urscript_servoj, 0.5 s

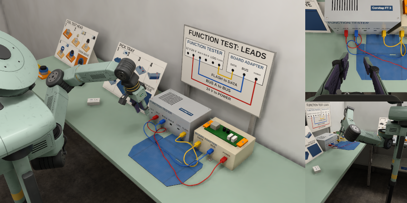R joints -57 107 58 118 79 100 114, 663 -43 178, 36 0 -93, 0 -100 0, 40. Torso joints 585. Base. Camera -49 -868 909, 58 62 -53, 73 -68 0
servoj([-0.9879, 1.8728, 1.0131, 2.0511, 1.3739, 1.7483, 1.9904])
rq_move(170)
set_torso([0.585])
set_base([0.000, 0.000, 0.0000])

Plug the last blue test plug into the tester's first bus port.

halt
